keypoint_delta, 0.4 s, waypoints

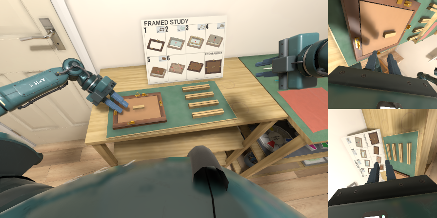R 280 246 347, -15 68 72, 12 74 -66, 18. L -167 439 367, 69 69 -22, 72 -68 13, 30. Base. Head 13 51. Camera 518, 0 78 63, 100 0 0

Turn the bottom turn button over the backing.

R500500500 L533512420510489567517497567 B500500500
